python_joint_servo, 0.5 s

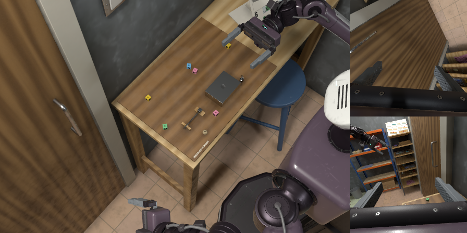R joints 10 54 7 122 -56 37 -112, 428 -116 311, 14 99 -7, 98 -15 -11, 110. L joints 83 134 -38 138 -76 21 -19, 311 467 349, 66 15 -73, -63 65 -43, 110. Torso joints 691. Base. Camera 109 525 1361, 29 -31 -91, -76 -65 -2
right.servo_j([0.181, 0.950, 0.119, 2.137, -0.981, 0.651, -1.955])
right.gripper.move(0.110)
left.servo_j([1.453, 2.345, -0.658, 2.409, -1.328, 0.371, -0.337])
left.gripper.move(0.110)
torso.move(0.691)
base.move(0.000, 0.000, 0.000)

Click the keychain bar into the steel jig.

right.servo_j([0.189, 0.949, 0.110, 2.136, -0.980, 0.646, -1.953])
left.servo_j([1.451, 2.344, -0.664, 2.405, -1.326, 0.366, -0.341])
base.move(0.005, 0.016, 0.012)
